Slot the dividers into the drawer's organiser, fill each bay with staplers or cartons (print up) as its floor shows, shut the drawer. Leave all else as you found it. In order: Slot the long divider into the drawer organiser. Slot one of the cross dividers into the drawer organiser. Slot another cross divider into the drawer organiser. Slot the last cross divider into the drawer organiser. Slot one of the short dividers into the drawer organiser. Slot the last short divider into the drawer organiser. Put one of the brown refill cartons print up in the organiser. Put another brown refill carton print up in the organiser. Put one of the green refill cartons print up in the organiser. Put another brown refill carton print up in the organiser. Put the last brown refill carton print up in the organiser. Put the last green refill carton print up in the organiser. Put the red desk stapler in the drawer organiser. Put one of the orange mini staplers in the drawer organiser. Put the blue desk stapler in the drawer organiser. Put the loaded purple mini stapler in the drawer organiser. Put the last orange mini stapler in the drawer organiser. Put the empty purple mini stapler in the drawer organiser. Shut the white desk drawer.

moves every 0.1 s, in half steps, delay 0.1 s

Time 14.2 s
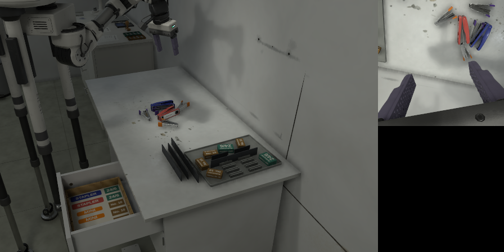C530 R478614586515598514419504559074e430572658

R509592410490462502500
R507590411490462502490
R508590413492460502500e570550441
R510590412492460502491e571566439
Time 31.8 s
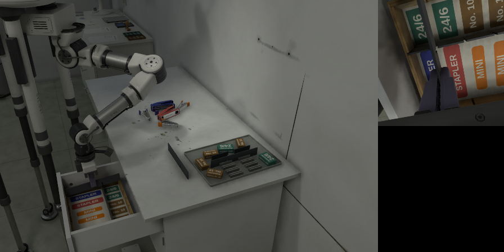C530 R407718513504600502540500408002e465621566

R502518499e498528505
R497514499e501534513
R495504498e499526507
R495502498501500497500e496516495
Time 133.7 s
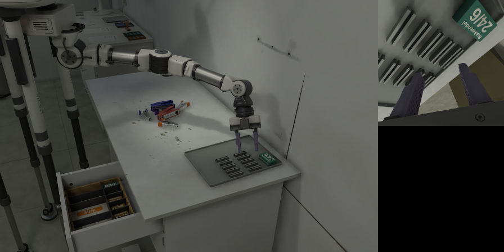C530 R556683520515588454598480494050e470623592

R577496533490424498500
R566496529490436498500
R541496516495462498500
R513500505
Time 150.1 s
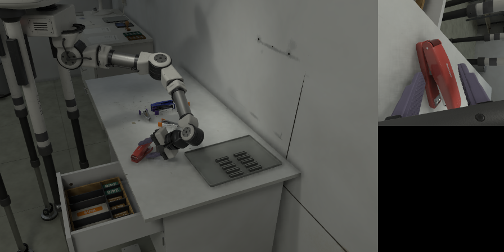C530 R455689531421552532451415519048e469627589

R510460502475500441500
R500472509473500437500
R493482514473500433500e483400578
R490488516473500431500e474400573
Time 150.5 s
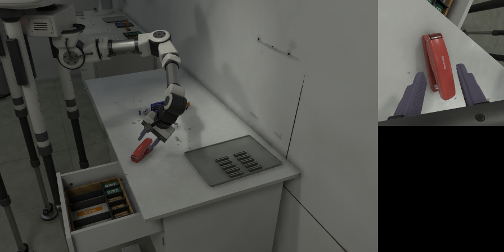C530 R457682531453586519420450532044e470607603

R487490519471502432500
R484490518474502439500e470432558
R487492510483500464500e482470533
hold
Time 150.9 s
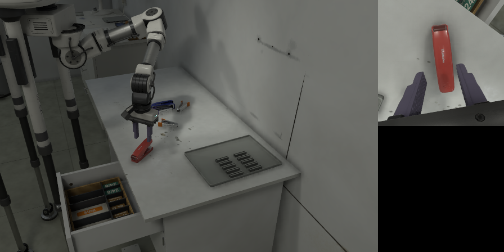C530 R454679535498600501407498537044e463588617

hold
hold
R497524508500514500500
R497546512500526500500
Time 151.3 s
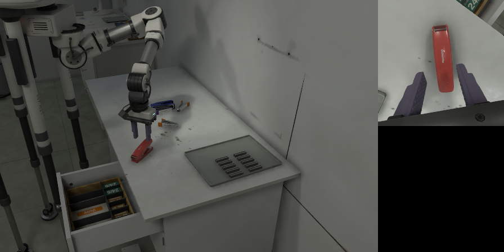C530 R454680535500600500407500538044e463587619

R498548510501518502500
R499536503
R500520500500502500500
R500508500
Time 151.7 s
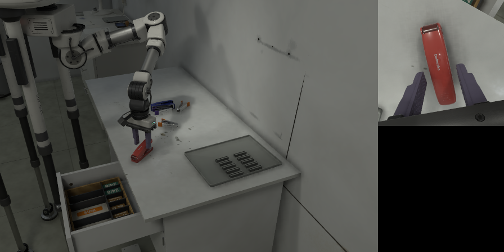C530 R453689537500600500412500548044e464593619

hold
R500500500500500500476
hold
hold
hold
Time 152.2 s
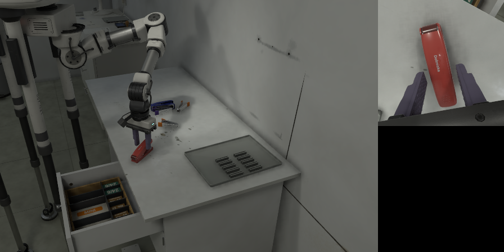C530 R453689537500600500412500548036e465593618

hold
hold
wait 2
R499480498
R494458496
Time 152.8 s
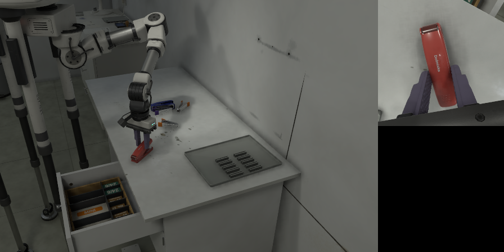C530 R453689537500600500412500548029e465593618

R472448482500506500500
R445452466500516500500
R421470448502530499500
R407488442500538500500
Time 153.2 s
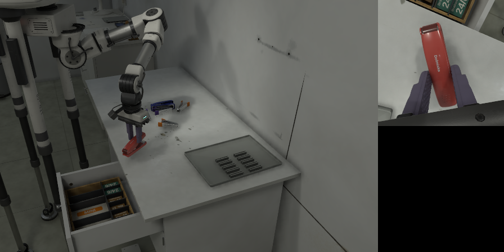C530 R445679532500600500417500555029e464588615

R401500438500540500500
R401504438500540500500
R401508438500538500500
R403514439498538501500
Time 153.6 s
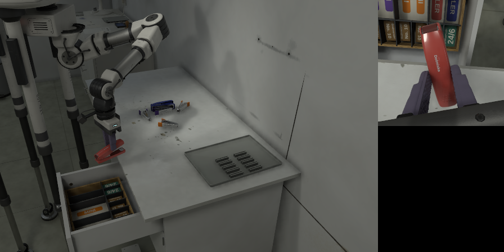C530 R424679518501600501437500578029e466589594

R410532444498538501500
R420556451500536500500
R441582463501522502500
R464598479
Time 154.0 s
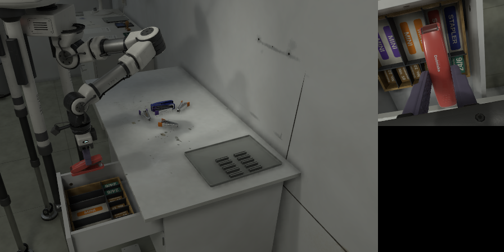C530 R405689507501600501460500592029e464595569

R485596491
R497584499
R501566502
R500548500
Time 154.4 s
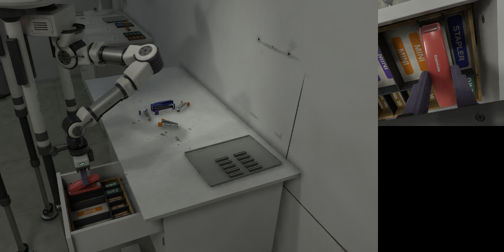C530 R402708505500600501460499592029e463609559

R500524500
R500506500499500498500
hold
hold
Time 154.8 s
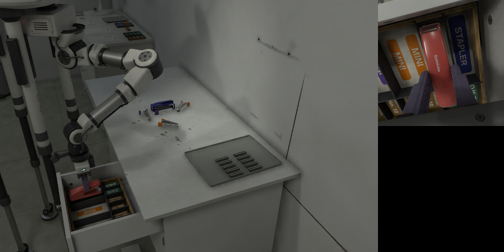C530 R402713505501600500460500592029e462613558

hold
hold
R500514500499500503500
R500528500
R500534500
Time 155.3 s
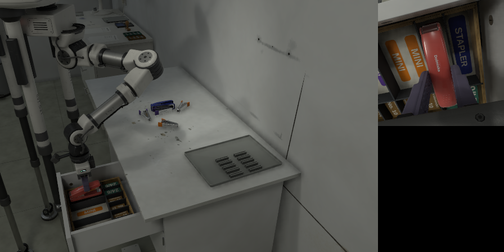C530 R402715505500600500460500592029e462614558

R500534500
R500532500
R500530500500500500510
R500518500500500500505
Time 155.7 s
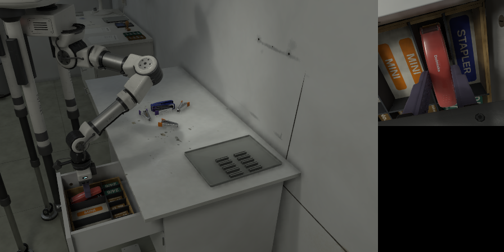C530 R402723505500600500460500592029e462619557

hold
hold
R500500500
hold
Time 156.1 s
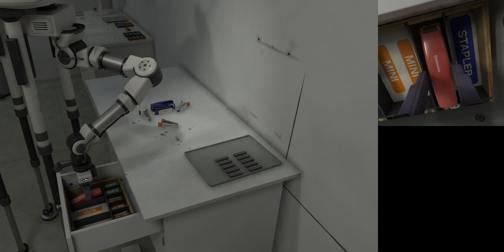C530 R402724505500600500460500592034e461620556

hold
hold
R500480500
R500456500
R500432500
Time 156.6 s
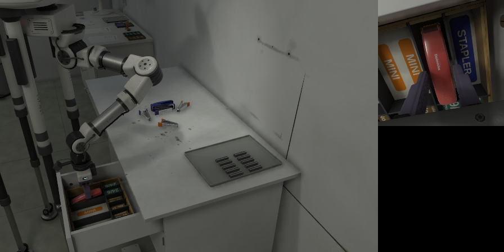C530 R402721505500600500460500592034e462619557

R502412499
R507396501
R519390507499498503511
R543400517498492505500
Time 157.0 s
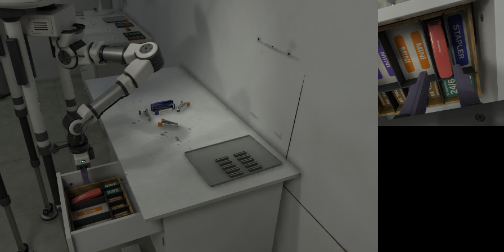C530 R403701505500600500460500592034e463607560

R570420527495484509527
R590450538493476514500
R602476543492472517528
R606492553491472515500
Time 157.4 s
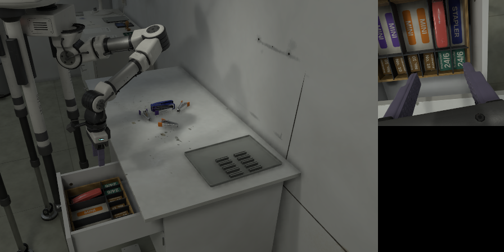C530 R419686512492600495448500586068e468597583

R603498560491472515510
R594500571491472513500
R584500578490474511507
R576498588490476511500
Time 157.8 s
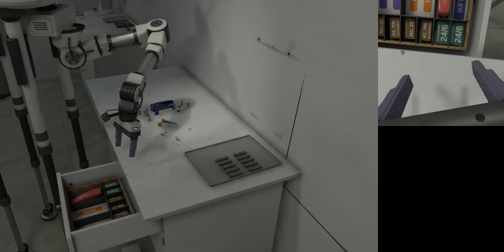C530 R440686526484598485432500573091e467599615

R570498593489476510506
R563500599489476510500
R558500601491478509506
R555498605491478509500
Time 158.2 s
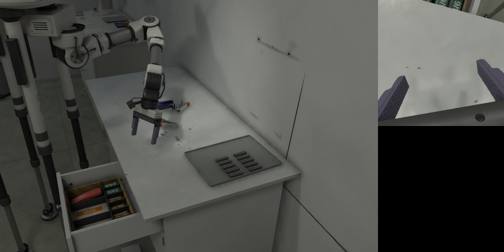C530 R455685546480594473420500560104e455602644

R551498606491478509500
R549498605486474509500
R549498605482468508500
R546496604482466508500
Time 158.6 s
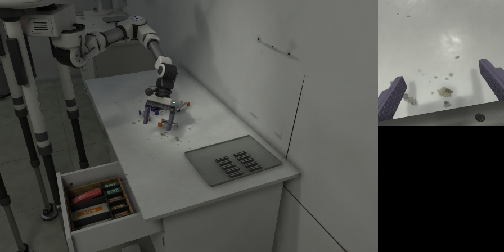C530 R466685569480590461410499544104e437607665

R542496602482468508500
R534498583485472507500
R525500563489480505500
R513498534495490503500
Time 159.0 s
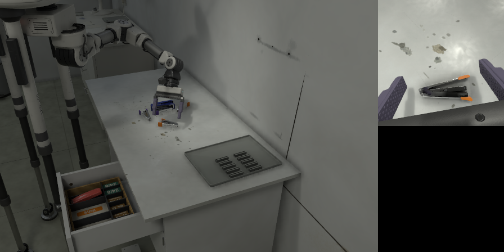C530 R474684589486583446403499523104e417614678

hold
R502500499
hold
R500504500498500501500
